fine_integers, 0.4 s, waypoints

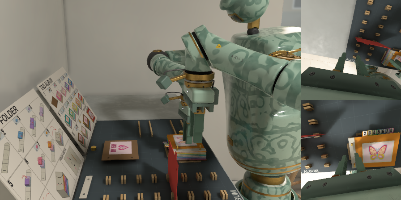R 332 68 869, 6 6 -100, 10 -99 -6, 24. L 369 346 999, 0 -1 -100, 0 -100 1, 30. Base. Camera 521 1000 1266, -6 -96 -26, -100 7 0
33212,6768,86932,-30765,-1553,-938,2390,36865,34635,99923,31324,46,48,2990,0,0,0

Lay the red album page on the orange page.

35450,8435,88083,-27729,-6308,-3943,2390,36872,34594,99921,31332,48,44,2990,0,-8,-4
